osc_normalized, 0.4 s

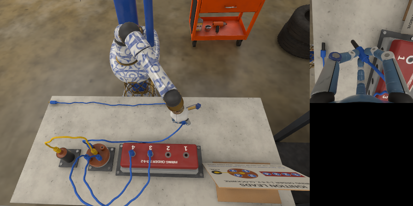R 542 347 154, -5 29 -96, 94 -31 -15, 17, tips 0 -15 145, 17 7 145, -15 7 146. Base. Camera 960 234 1014, -52 -4 -85, -2 100 -3

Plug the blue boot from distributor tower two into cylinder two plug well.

[0.249, -0.172, 0.137, -0.109, -0.359, 0.277, 0.97, 0.000, 0.000, 0.000, -0.006, 0.000, -0.006, 0.007, 0.006, -0.001, 0.000, 0.000, 0.000]
